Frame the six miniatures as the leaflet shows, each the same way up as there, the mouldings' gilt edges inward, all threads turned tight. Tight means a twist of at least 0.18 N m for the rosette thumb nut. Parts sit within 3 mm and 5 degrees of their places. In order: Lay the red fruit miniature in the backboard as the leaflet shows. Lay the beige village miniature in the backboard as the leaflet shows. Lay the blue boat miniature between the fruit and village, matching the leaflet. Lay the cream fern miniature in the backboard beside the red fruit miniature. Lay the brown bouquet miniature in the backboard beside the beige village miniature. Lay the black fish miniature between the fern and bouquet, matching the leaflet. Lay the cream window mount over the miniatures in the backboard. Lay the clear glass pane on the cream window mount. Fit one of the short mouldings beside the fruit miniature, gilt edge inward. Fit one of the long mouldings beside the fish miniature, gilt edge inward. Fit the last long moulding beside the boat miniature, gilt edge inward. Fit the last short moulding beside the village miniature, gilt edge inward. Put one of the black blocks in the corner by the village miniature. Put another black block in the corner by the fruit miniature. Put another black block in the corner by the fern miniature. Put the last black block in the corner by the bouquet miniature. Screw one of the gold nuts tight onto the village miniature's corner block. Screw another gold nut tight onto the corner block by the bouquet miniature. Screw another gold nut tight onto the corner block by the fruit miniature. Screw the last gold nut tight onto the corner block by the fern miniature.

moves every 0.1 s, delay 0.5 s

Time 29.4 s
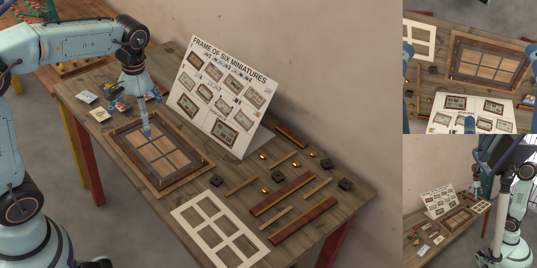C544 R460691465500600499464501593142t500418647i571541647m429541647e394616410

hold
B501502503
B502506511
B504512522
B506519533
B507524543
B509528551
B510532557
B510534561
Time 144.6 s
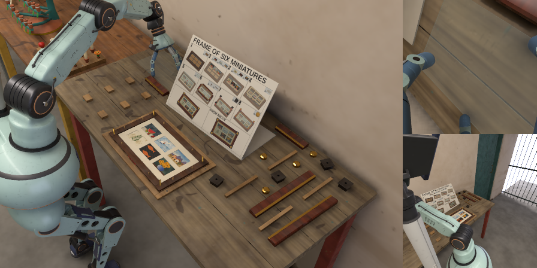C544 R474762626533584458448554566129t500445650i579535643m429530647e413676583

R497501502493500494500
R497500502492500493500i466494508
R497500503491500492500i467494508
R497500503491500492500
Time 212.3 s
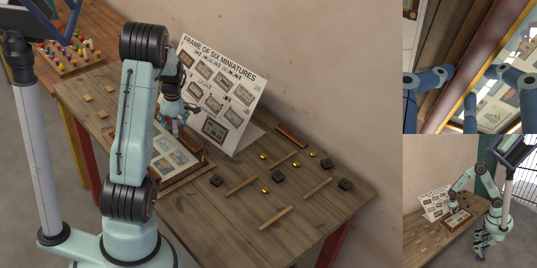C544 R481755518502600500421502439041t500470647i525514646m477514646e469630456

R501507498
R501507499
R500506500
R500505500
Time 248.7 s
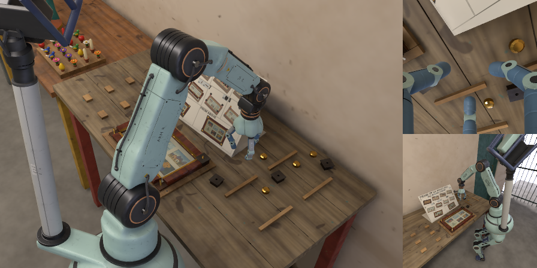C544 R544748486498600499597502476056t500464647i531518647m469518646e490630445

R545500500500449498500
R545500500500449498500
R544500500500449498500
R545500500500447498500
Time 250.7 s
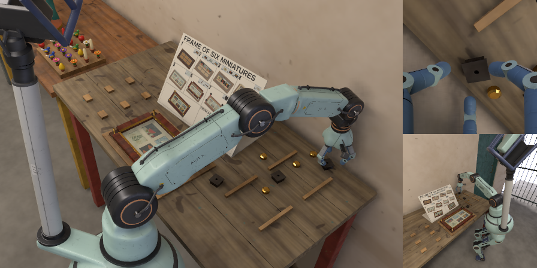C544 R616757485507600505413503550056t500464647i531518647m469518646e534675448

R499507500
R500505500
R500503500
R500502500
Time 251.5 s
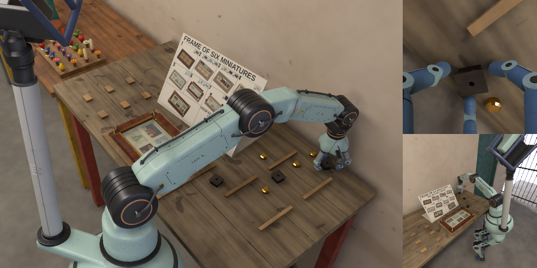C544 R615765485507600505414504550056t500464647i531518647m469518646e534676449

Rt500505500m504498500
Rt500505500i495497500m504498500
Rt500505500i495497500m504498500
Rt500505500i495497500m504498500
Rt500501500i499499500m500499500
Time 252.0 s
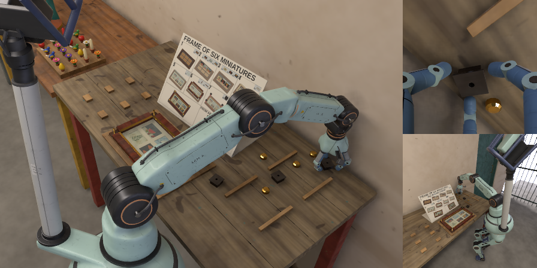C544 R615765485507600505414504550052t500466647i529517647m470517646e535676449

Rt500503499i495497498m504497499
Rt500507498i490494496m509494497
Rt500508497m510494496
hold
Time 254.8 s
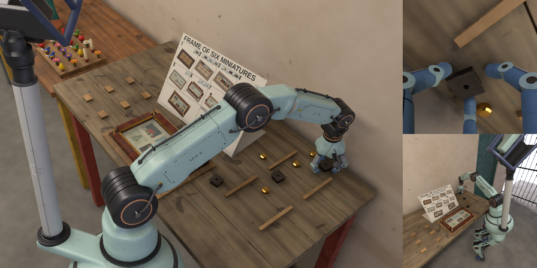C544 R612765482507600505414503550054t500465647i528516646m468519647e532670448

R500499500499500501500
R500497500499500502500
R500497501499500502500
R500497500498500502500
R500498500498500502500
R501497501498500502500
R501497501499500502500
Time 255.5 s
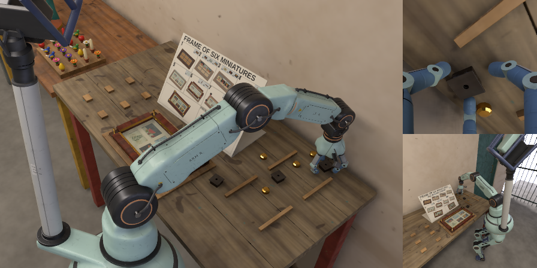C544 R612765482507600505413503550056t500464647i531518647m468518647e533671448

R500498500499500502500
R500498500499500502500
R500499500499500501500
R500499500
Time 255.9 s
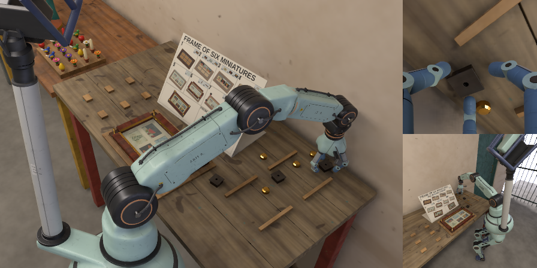C544 R611764482504600502413502550056t500464647i531518647m468518647e533673449

hold
hold
hold
R501500501500497500500
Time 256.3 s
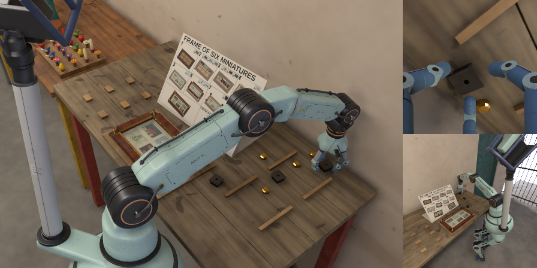C544 R611763482500600501413500550056t500464647i531518647m468518647e535676449

R502500501500494500500
R502500501500493500500
R502500501500494500500
R502500501500494500500
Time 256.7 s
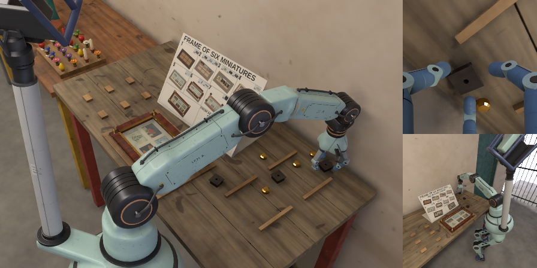C544 R611762482500600500413500550056t500464647i531518647m468518647e535676449

R502500501500494500500
R502500501500493500500
R502500501500494500500
R502500501500496500500
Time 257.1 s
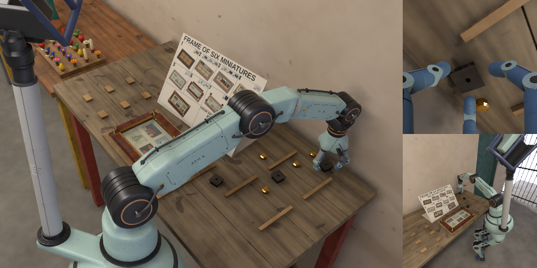C544 R612762483500600500410500543056t500464647i531518647m468518647e535677449

R501500501500497500500
R501500500500498500500
R500500500500498500500
hold
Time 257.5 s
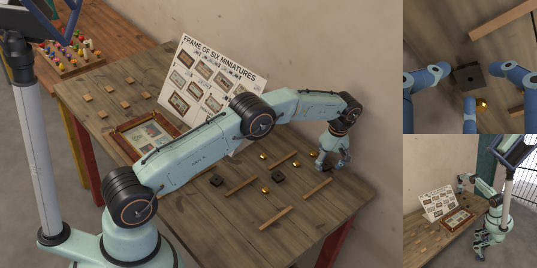C544 R613762483500600500406500534056t500464647i531518647m468518647e536679449

hold
hold
Rt500505500i496498500m504498500
hold
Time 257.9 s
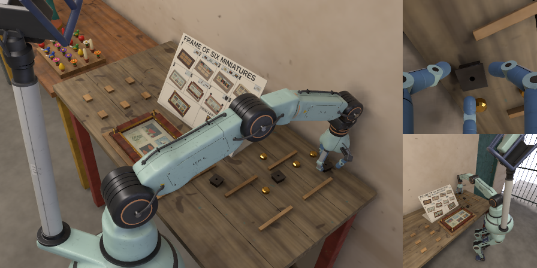C544 R614762483500600500405500530056t500464647i531518647m468518647e536680449

Rt500505500i496497500m504498500
Rt500505500i496497500m504498500
Rt500505500i496497500m504498500
Rt500505500i496498500m504498500
Rt500502500i495498500m504498500
Rt500499500i500501500m504498500
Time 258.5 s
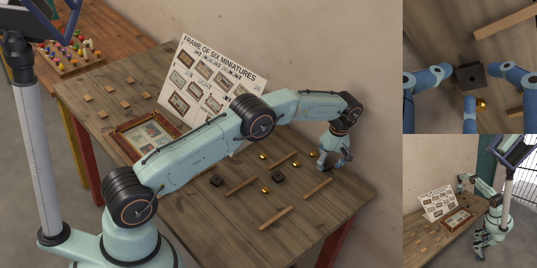C544 R613762483500600500404500529050t500468647i528516647m471517647e536680449

R500501500i501500500m504498500
Rm504498500
Rm504497500
Rm505497500
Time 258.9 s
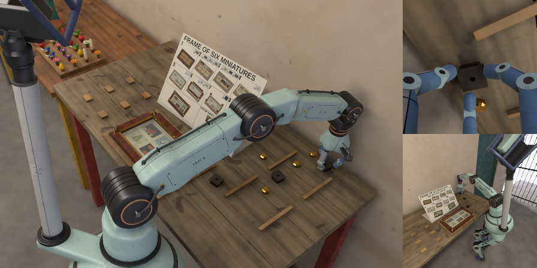C544 R613762483500600500404500529040t500473647i524514647m475514646e536680449

Rm505497500
Rm505497500
Rt500501500i499500500m502499500
Rt500504499i494497498m505498497
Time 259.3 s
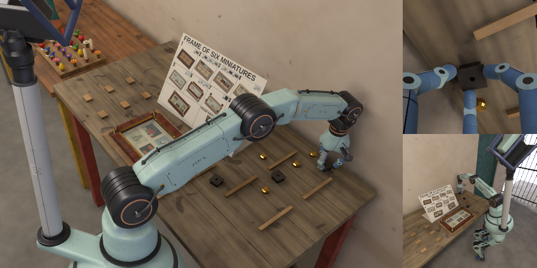C544 R613762483500600500404500529037t500472647i524514647m479512647e536680449

Rt500506498i491495497m507497496
hold
Rt500505498i492496497m507496497
Rt500506498i491495497m508496497
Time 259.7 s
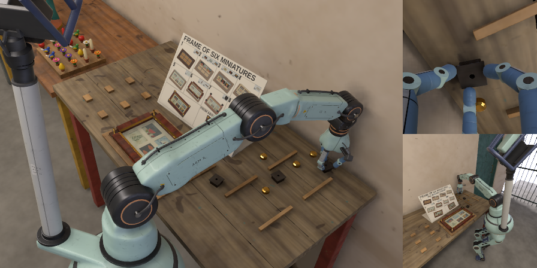C544 R613762483500600500404500529035t500472647i525514647m483509647e536680449

Ri490494496m509495496
Rt500507498
hold
R501496500m509496496
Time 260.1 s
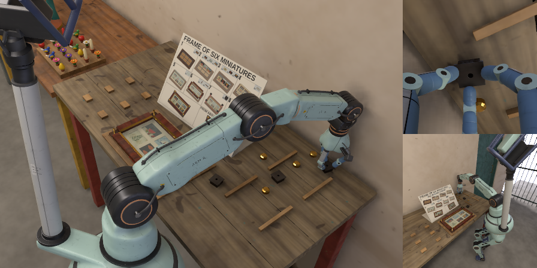C544 R613762483500600500404500529029t500475646i522513646m485508645e536680449

R500486500
R498473500500501500500
R494460500500503500500t500505498i495493497m500501500
R482462499500510500500t500502499i499495499m496503502
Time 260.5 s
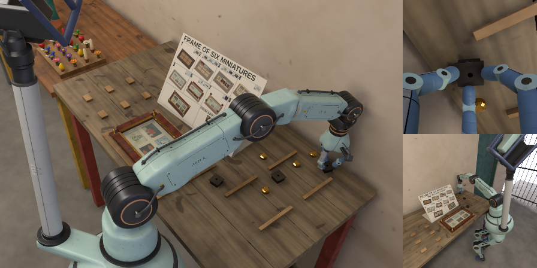C544 R613762483500600500404500529027t500476646i521513646m486507645e536680449

R463476497500519501500t500501499i500496499m494504502
R449488496500526501500t500502499i500495499m496502502
R444495495499529501500t500504499i498495499m499500501
R444499495499529501500i496495498m502499499
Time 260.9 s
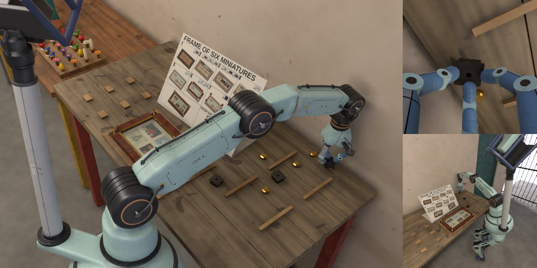C544 R613754483500600500405500531020t500476646i517515645m494503642e535677449

R445500496500529501500t500506498i495495497m503498498
R443500496500529501500i494494497m504498498
R443500496499529501500t500507497i493493496m504498498
R444500498499530501500
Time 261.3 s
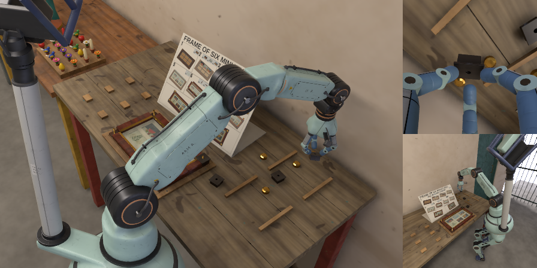C544 R596744482500600501419500558024t500475646i519513646m489506644e523656448

R445499500500530501500
R444499504500529501500
R445499508500529502500
R446499513500529502500
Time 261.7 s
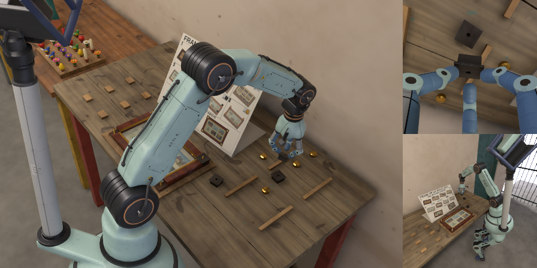C544 R571744481501600501451500587021t500475646i518514645m492504642e507639446

R446499517500529501500
R448499521500529501500
R450499524500528501500
R453499528500527501500
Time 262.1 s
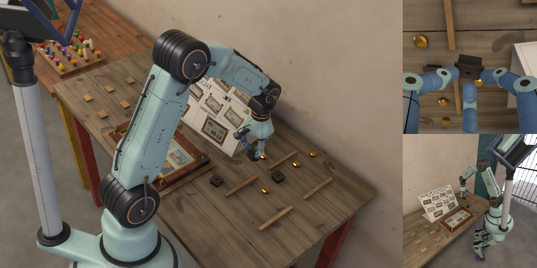C544 R547744482501600500494500600019t500476646i517515645m494503641e491629443

R454498532500526502500
R455498536500525502500
R456498538500524501500
R457498540501524501500
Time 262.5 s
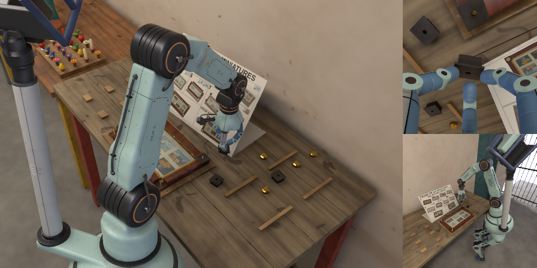C544 R523744490501600500538499593019t500476646i517515645m494503641e480625441

R459498539501524501500
R459499539500524501500
R458499540500524501500
R458498539501524501500
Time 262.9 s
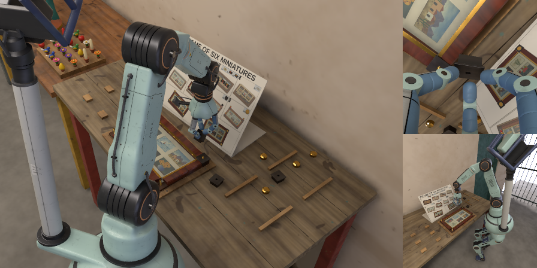C544 R504743505501600500570500571019t500476646i517515645m494503641e474625444

R459498538501524501500
R459498538500524501500
R460499538500523500500
R465499533501520500500
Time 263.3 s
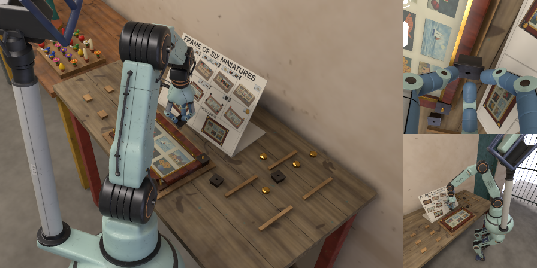C544 R486742522501600499591499542019t500476646i517515645m494503641e471628452

R474499524501515501500
R485499514501509501500
R494500506t500504499i498494499m497502502
R499500501500501500500t500502500i501496500m494503504
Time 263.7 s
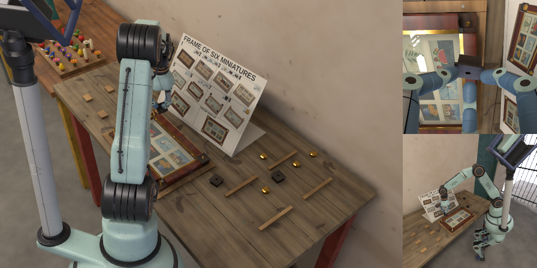C544 R469741539501600499600499507019t500476646i517515645m494503641e465634463

R500500500500500500500m494503503
R500500500t500502499
R497501504
R491503511
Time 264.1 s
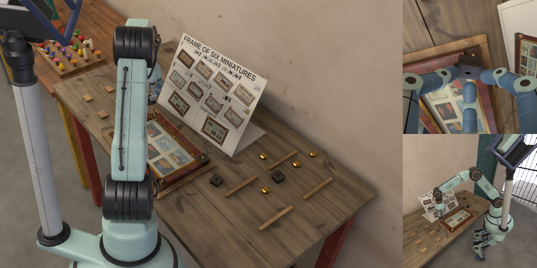C544 R459741548501600500599499487019t500476646i517515645m494503641e461640470

R486506518
R484506520
R483506521
R483505521
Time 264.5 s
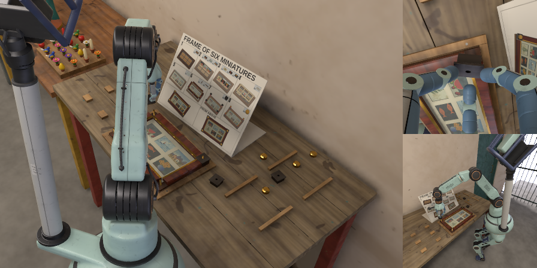C544 R459741549501600500599499487025t500475646i519513646m489506645e461640470

R484508519
R486512518501500501500
R490516513
R494520508
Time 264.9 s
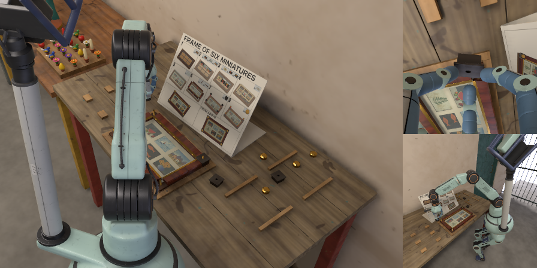C544 R453743556501600500599499487025t500475646i519513646m488507645e458646476

R497522504
R499522501500500500500
R500519500
R500512500
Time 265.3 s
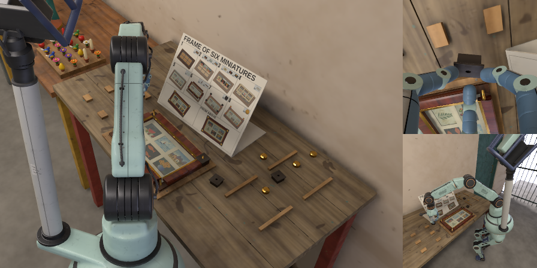C544 R447748565500600500599500487025t500475646i519513646m488507645e455654483

R500509499
R500507500
R500505500
hold
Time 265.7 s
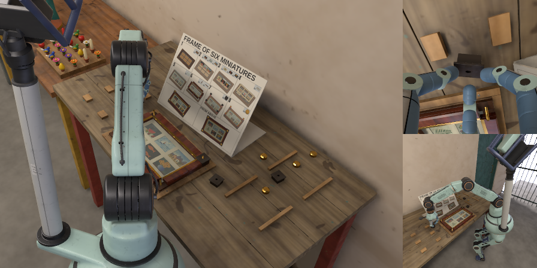C544 R445757566500600500599500487025t500475646i519513646m488507645e454660486

hold
hold
Rt500501499i500498499m499501500
Rt500496500i505501500m491505501
